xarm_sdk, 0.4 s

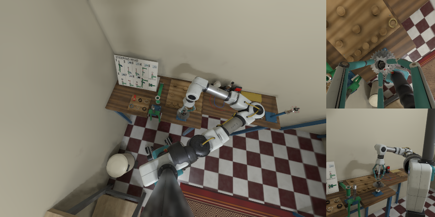R 326 -327 925, 1 -1 -100, -96 26 -1, 44, tips 0 -28 199, 24 14 199, -25 14 199. Base. Camera 106 -33 1782, 33 -14 -93, -41 -91 0
arm.set_servo_cartesian([326.1, -327.0, 925.4, -179.6, -0.2, -105.3])
arm.set_gripper_position(215)
arm.move_thumb(0.0, -28.5, 198.6)
arm.move_index(24.4, 14.0, 198.7)
arm.move_middle(-25.1, 14.2, 198.5)
base.move(0.0, 0.0, 0.0)

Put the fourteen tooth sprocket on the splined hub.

arm.set_servo_cartesian([310.9, -316.7, 912.5, -180.3, -0.1, -111.7])
arm.set_gripper_position(142)
arm.move_thumb(0.0, -22.5, 197.5)
arm.move_index(15.3, 8.9, 196.5)
arm.move_middle(-16.2, 9.2, 196.4)
base.move(-0.1, 0.1, 0.0)
